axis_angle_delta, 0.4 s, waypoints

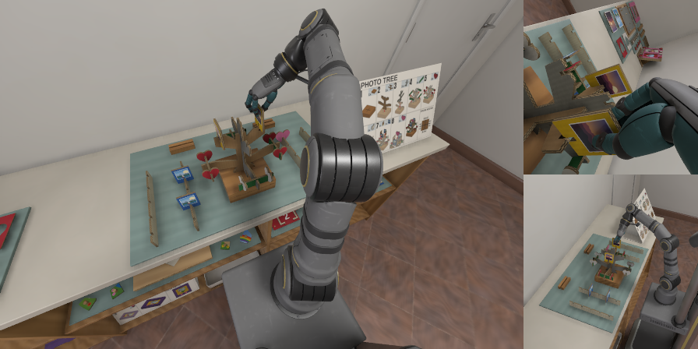R 444 -50 277, 31 5 -95, -1 100 5, 3, tips 13 32 105, 18 47 106, 4 48 106. Base. Head -23 51. Camera 9 128 577, 58 -25 -78, -39 -92 0

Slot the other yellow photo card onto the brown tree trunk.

position: 0.1 -0.1 -1.2; rotation: -0.58 0.80 -0.17 0.1; gripper: 0.0; thumb: 0.1 0.6 -0.2; index: 0.0 -0.4 -0.1; middle: 0.0 -0.1 0.0
base: 0.0 0.0 0.0
head: 0.1 -0.1
